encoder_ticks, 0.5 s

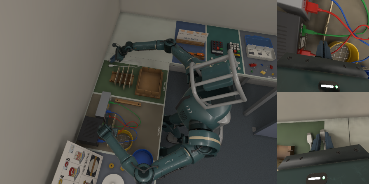R joints 69 55 -80 60 -90 36 -9, 663 -447 18, 66 11 -74, 17 -99 0, 16. L joints 93 37 -103 81 -70 67 -53, 535 145 56, -1 -33 -94, -100 3 0, 2. Torso joints 305. Base. Camera 354 507 1221, 4 -50 -87, -99 -15 4
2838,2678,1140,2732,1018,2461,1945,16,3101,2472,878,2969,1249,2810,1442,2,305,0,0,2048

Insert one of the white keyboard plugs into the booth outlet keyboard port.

2941,2757,1168,2826,1001,2596,1982,0,3101,2472,878,2968,1250,2810,1441,0,305,0,0,2048
